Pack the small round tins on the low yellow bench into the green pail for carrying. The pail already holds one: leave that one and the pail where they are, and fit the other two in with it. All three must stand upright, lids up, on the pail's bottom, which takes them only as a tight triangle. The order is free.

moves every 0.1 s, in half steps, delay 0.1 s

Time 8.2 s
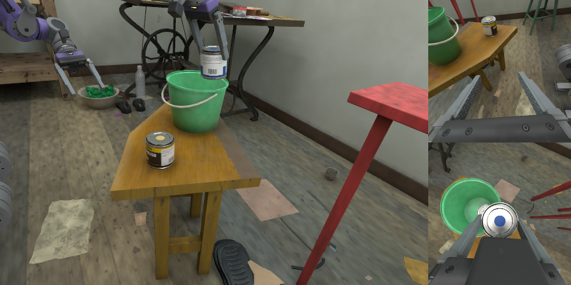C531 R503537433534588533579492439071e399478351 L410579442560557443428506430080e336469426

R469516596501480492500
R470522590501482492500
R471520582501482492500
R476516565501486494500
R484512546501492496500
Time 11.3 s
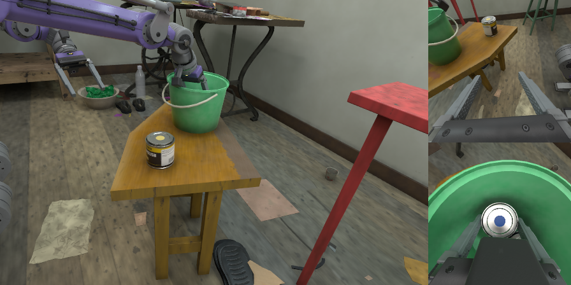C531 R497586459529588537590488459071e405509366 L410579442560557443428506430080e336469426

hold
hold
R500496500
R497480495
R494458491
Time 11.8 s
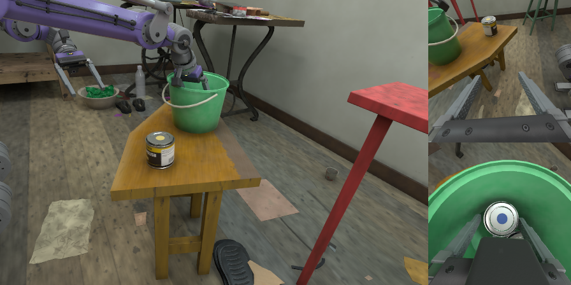C531 R497585459529588537590487459080e404507365 L410579442560557443428506430080e336469426

R490438488
R486424485
R485412481
R485410481
R489426484
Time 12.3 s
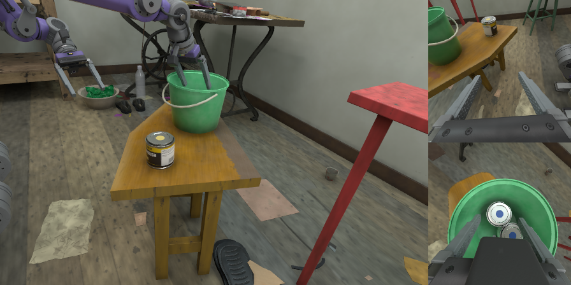C531 R493565454529588537590487459080e400490360 L410579442560557443428506430080e336469426

R492450490
R495474495
hold
hold
hold
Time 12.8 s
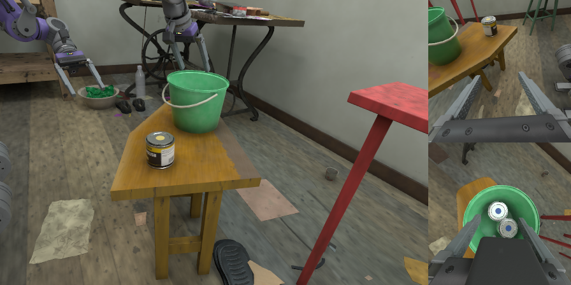C531 R492555452529588537590487459080e398486359 L410579442560557443428506430080e336469426

R495496481500504502500
R487492457499510504500
R479490435499516506500
R476492420499520506500
R474496410501522508500
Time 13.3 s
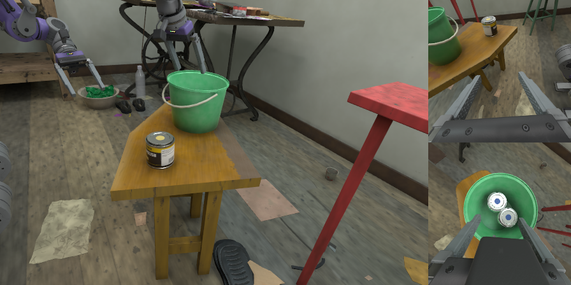C531 R488554439530589533586490449080e393473351 L410579442560557443428506430080e336469426

R470502407501524508500
R470510407499524508500
R470516409499524508500
R472524410499524506500
R472530410499524506500
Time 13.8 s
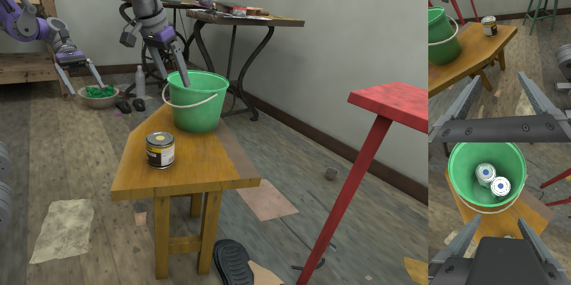C531 R479557414531591527572496431080e384459339 L410579442560557443428506430080e336469426

R473536412501522506500
R474540416501522506500
R474538420499522506500
R475534426499520504500
R482528440499516504500
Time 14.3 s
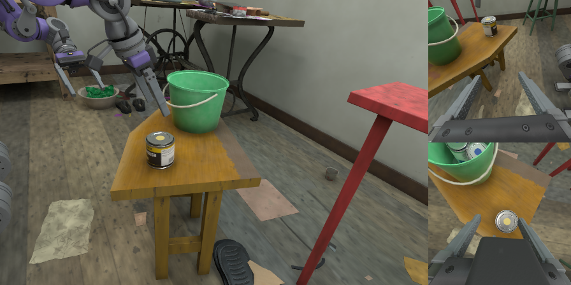C531 R472567391532592521556499417080e379454332 L410579442560557443428506430080e336469426

R487520459499512504500
R493510481
hold
R500500500
hold
R502504500
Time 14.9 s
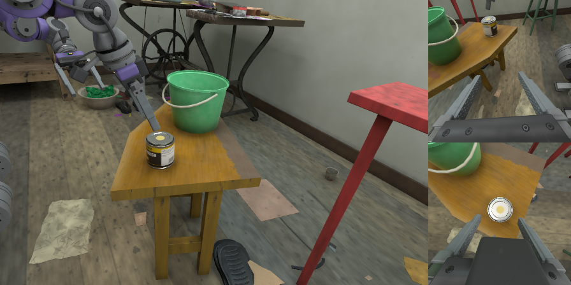C531 R470570385532593519552500414080e378453331 L410579442560557443428506430080e336469426

R509524504
R515544507
R519554507500502498500
R519554507
R517546509
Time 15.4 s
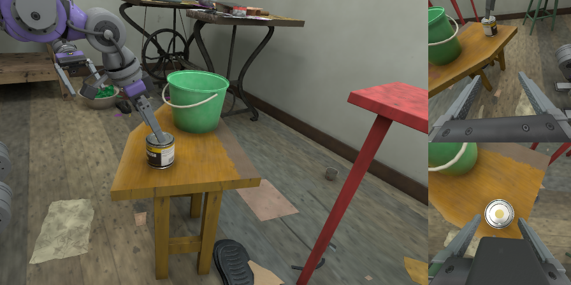C531 R474581387533592519551500414080e386459336 L410579442560557443428506430080e336469426

R513540508
R511536508
R511532506
R508518503
hold
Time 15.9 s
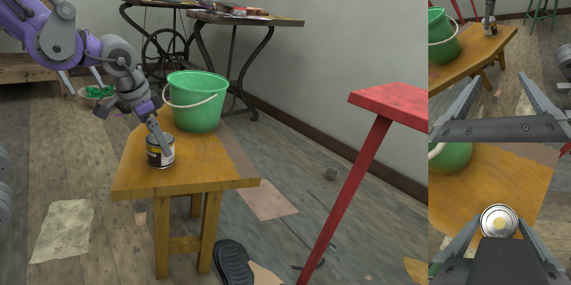C531 R477590389533593519551500414080e392465340 L410579442560557443428506430080e336469426

hold
R500500500498500500460
R500500500498500500460
R500500500500500500460
R500500500502500500490
R500500500500500500490
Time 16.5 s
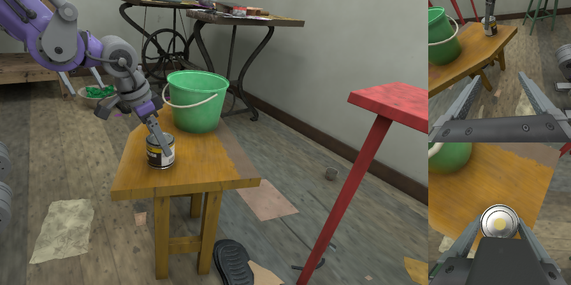C531 R477590389533593519551499414071e392465340 L410579442560557443428506430080e336469426

R500500500500500500490
hold
hold
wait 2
R500478502
R501452506
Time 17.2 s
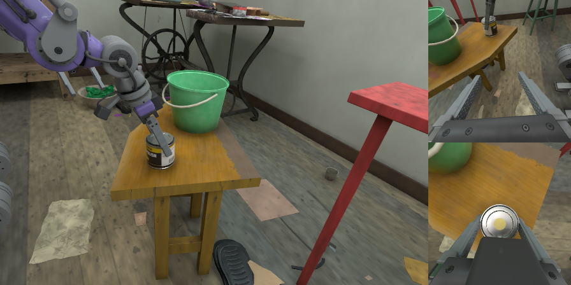C531 R477588389533593519551500414071e391464339 L410579442560557443428506430080e336469426

R501428516500504502500
R503414527500506502500
R505408538500508500500
R506406544500510500500
R506406548502512500500
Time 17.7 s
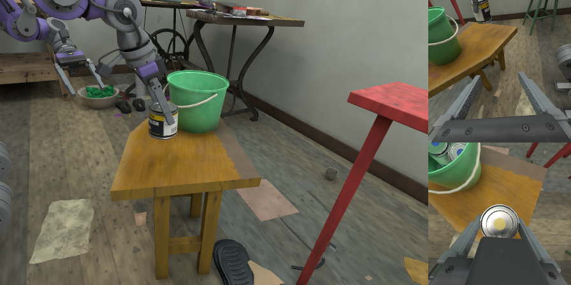C531 R478565397532593516546500411071e383457337 L410579442560557443428506430080e336469426

R508408548502512500500
R509412554502510502500
R509420563500512502500
R511438577500514500500
R512458592502512500500
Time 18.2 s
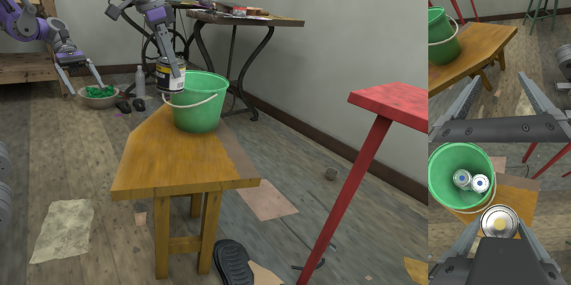C531 R481543414532594512535500406071e383459341 L410579442560557443428506430080e336469426

R513484598502512500500
R513506598502512500500
R511518596502512500500
R512524590500510500500
R510522569500506500500
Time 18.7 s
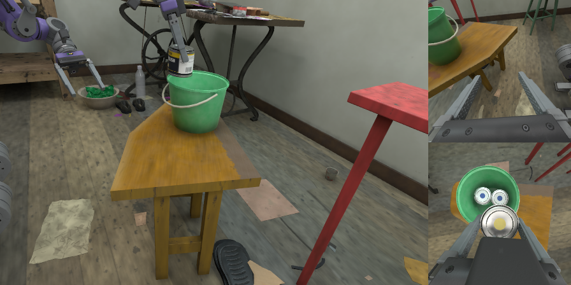C531 R485544440532594509524501403071e393480359 L410579442560557443428506430080e336469426

R506514548502504500500
R502506523
hold
R500498500
hold
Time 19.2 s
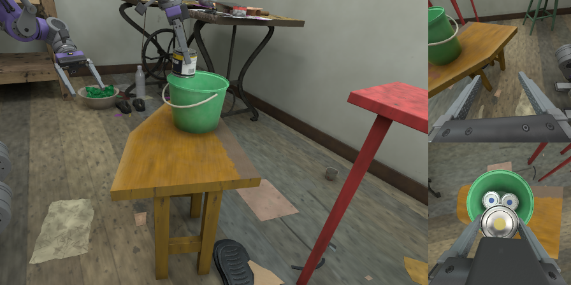C531 R485547447532594509522502402071e396489364 L410579442560557443428506430080e336469426

R500502500
R502520500498502502500
R502540500
R502558500497502504500
R502566500497502504500
R502564500
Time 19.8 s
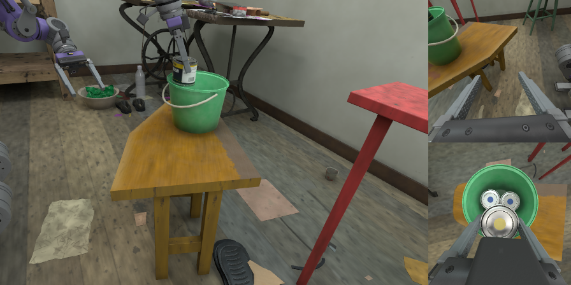C531 R486557447531595507520501402071e397494366 L410579442560557443428506430080e336469426

R502556500
R500542500500500502500
R500530500
R500526500
R502526500
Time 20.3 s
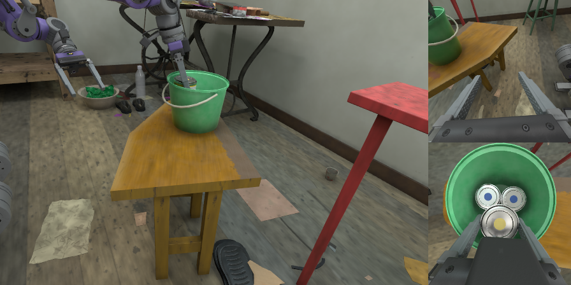C531 R486570447530595506520500402071e398497367 L410579442560557443428506430080e336469426

R504526501
R504528499
R502530500
R504530501
R504530501
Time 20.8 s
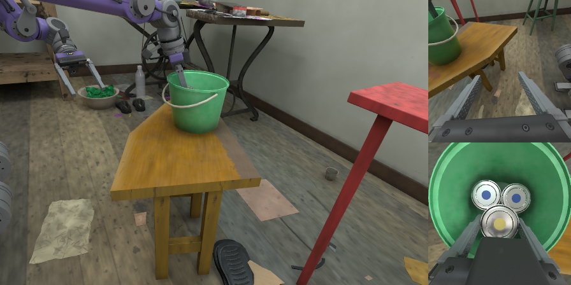C531 R487579447530595506520500402071e400501368 L410579442560557443428506430080e336469426

R502528500
R502516500
R500504500
hold
hold
R500502500500500500510
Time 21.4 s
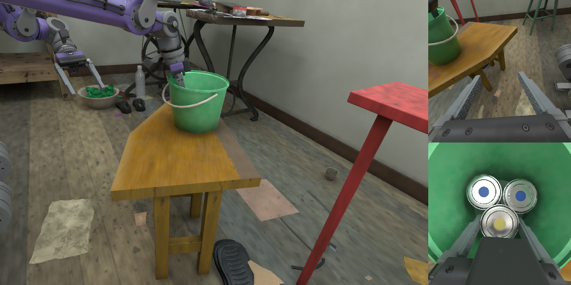C531 R488583447530595506520500402071e400503368 L410579442560557443428506430080e336469426

hold
R500500500
hold
R498488500
R494468499
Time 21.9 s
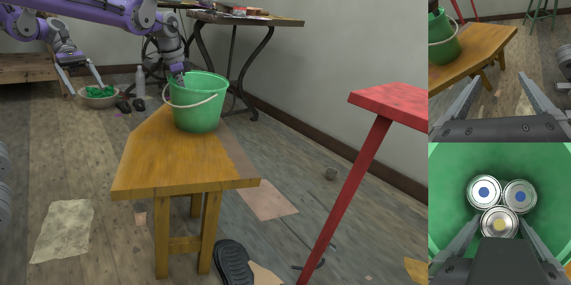C531 R488583447530595506520500402080e400502368 L410579442560557443428506430080e336469426

R492456499500498502500
R494458499500492502500
R498468500500484502460
R500482500501474504460
R500492500503466507460
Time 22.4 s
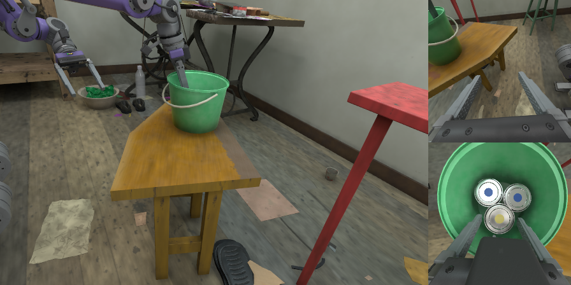C531 R486573447527596510532501405061e399497366 L410579442560557443428506430080e336469426

R500496502503464507473
R502496502503464505500
R502498500505464505500
R502498500506464503500
R502498500506464501500
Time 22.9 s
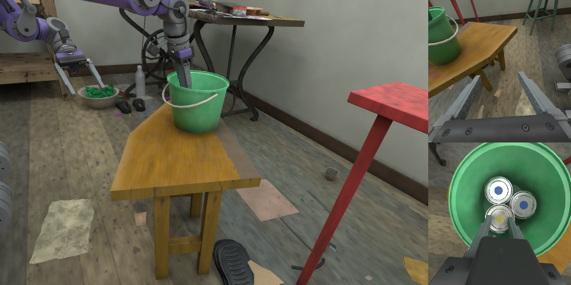C531 R487572447517596521562506422034e402496363 L410579442560557443428506430080e336469426

R500500502506464501500
R502500502508464501500
R502500500508464501500
R502500500508466499500
R500500502508472499500
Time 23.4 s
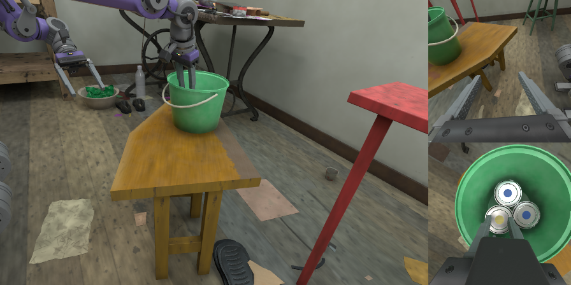C531 R487572448507594532585511448034e404497361 L410579442560557443428506430080e336469426

R500500500506478499500
R500500500502486498500
R500500500
hold
hold
R500506500502500502500
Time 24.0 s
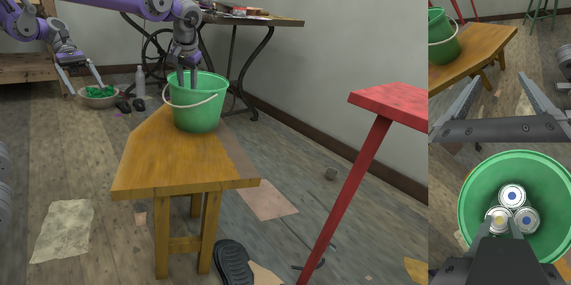C531 R487572448504594535590512458034e405498360 L410579442560557443428506430080e336469426

R502516500
R502524498
R500524500
R502522502
R501526504
